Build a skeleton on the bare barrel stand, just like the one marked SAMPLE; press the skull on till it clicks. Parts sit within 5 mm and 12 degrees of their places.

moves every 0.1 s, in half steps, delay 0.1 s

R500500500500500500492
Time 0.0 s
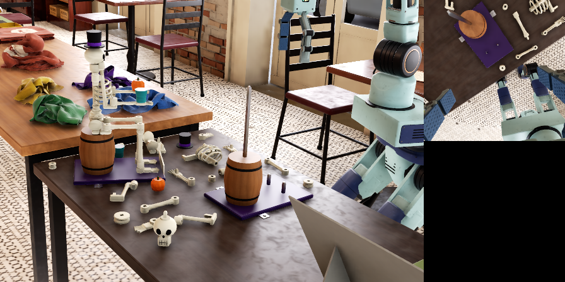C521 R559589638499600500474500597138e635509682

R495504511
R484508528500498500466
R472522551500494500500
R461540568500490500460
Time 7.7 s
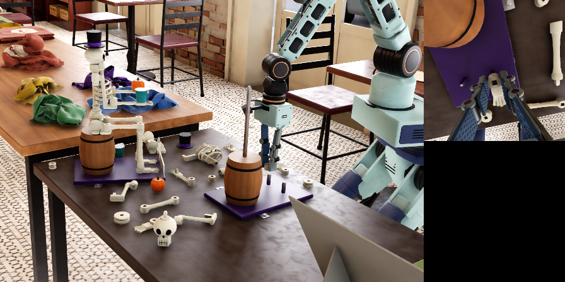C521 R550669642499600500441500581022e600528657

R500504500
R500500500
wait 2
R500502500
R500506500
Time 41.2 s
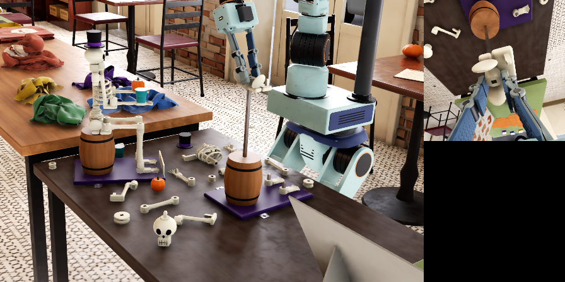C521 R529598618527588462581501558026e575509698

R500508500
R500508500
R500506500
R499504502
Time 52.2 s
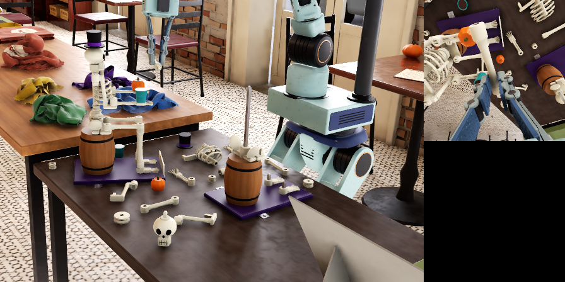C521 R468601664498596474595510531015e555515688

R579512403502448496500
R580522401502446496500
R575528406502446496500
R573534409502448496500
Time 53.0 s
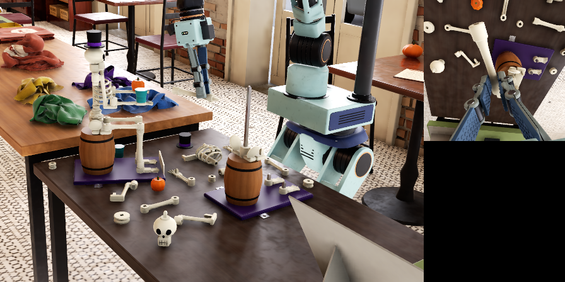C521 R502613623519597485543505590015e560517676

R571564419503452499500
R566566424502454501500
R569572423500454500500
R565572425500458500500
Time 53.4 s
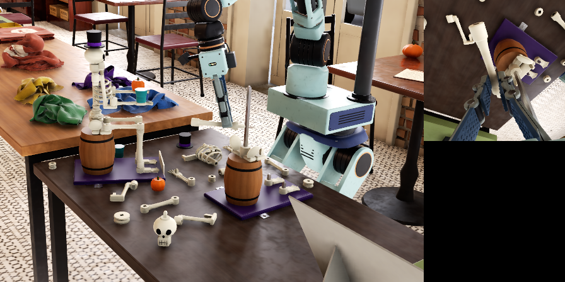C521 R517626605524597496507503600015e559523663

R564576427500458500500
R563580429500458500500
R562582431500462500500
R559584433501466503500
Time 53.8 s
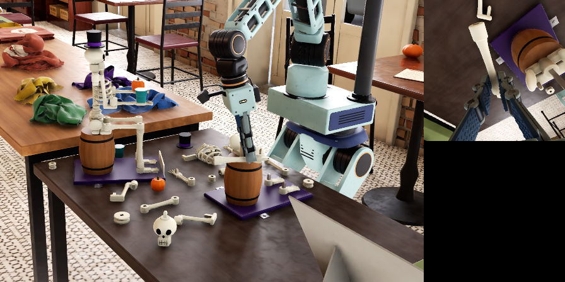C521 R532643589524597505475501597015e560534649

R557586437499468502500
R555588441499470502500
R550588447499472502500
R541580456499478502500
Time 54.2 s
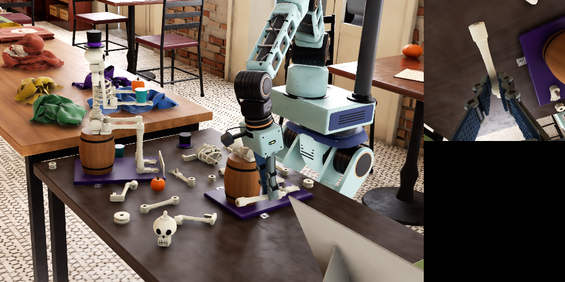C521 R544662575521597512452500588015e562549635

R528566467497486501500
R517550480498492499500
R508536488
R503518495
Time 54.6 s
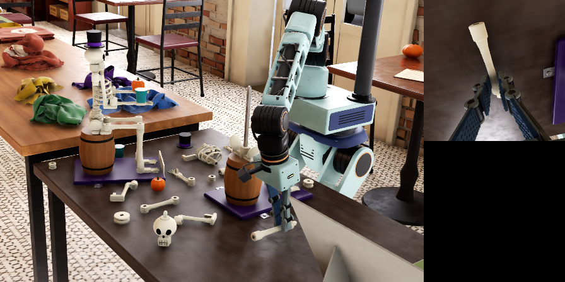C521 R551677568519597515441499581015e564562627

hold
hold
hold
hold
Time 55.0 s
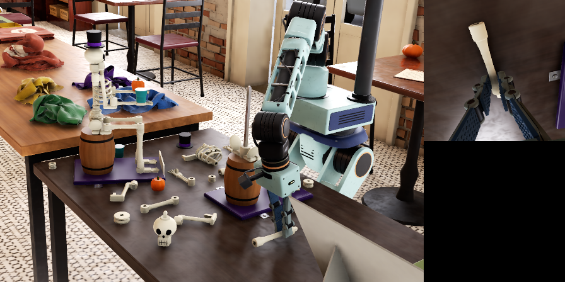C521 R552679567519597514441500581015e564564627

R500504500
R500508500
R500510500
R500510500
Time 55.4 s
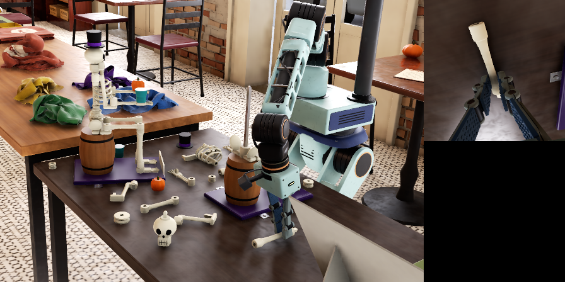C521 R552680567519597514441500581015e563564627

R500510500
R500510500
R500500500
hold
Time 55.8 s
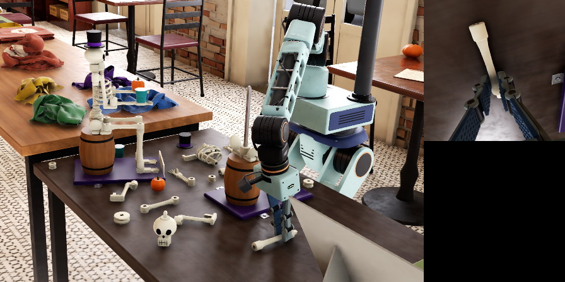C521 R552682567519597514441500581015e563566626

hold
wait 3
R500500500500500500516
hold
hold
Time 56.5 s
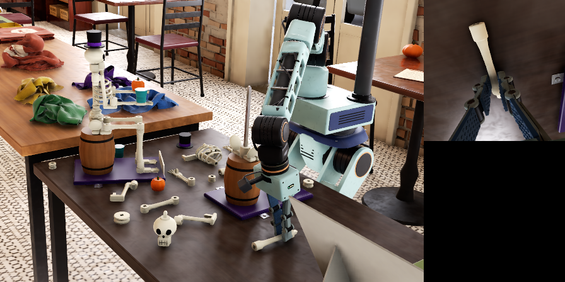C521 R552682567519597514441500581016e563565626

hold
hold
hold
R495478497498500504500
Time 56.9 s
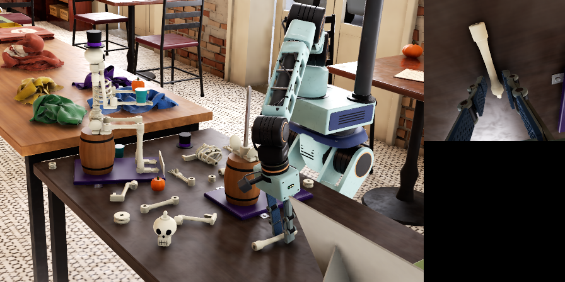C521 R552682567519597514441500581031e563565626

R491454495494500508500
R490436493484500523503
R489436495474500538500
R499446497467500546500
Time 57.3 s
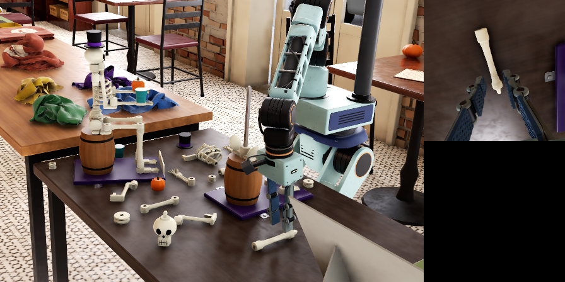C521 R550672566508600505441500581034e567556630

R503468504468502544500
R504500502479500532500
R496524498489500517500
R495526497
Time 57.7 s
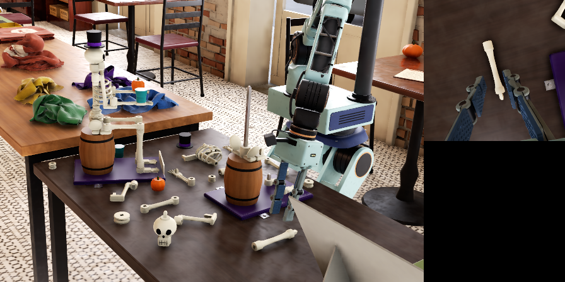C521 R550667566481597486441500581034e585541638

hold
R503500499499500502500
hold
hold
